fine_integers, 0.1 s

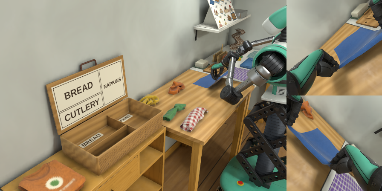R 426 -296 908, 2 1 -100, 99 15 2, 0, tips 14 35 125, 19 48 125, 3 49 127, -13 47 122, -28 49 109. L 432 -79 908, 1 0 -100, -99 15 -1, 0, tips 15 -45 123, 24 -49 125, 4 -45 124, -13 -47 122, -27 -48 109. Base. Camera -218 1688 1712, 53 -71 -46, -80 -59 0
42641,-29599,90842,20401,23802,281,0,1399,3546,12541,1889,4821,12475,341,4879,12652,-1297,4721,12173,-2792,4906,10921,43187,-7889,90807,-20409,23755,-141,0,1516,-4509,12292,2399,-4938,12527,434,-4519,12433,-1254,-4712,12175,-2723,-4841,10911,0,0,0

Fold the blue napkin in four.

42236,-29514,91707,20403,23836,256,0,1717,6234,11459,1935,3632,12052,472,4101,12214,-1297,4747,12170,-2770,4932,10919,42783,-7800,91775,-20410,23756,-90,0,1749,-6219,11505,2015,-3778,12004,484,-4149,12252,-1253,-4786,12173,-2715,-4838,10912,-5,6,0
